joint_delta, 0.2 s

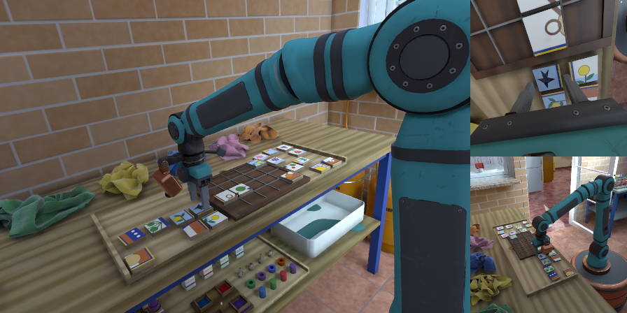R joints -10 2 109 0 69 -83, 644 105 51, 0 0 -100, -100 -6 0, 58. Camera -20 380 457, 79 -49 -37, -55 -83 -9

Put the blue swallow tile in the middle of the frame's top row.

R500502507501491500500
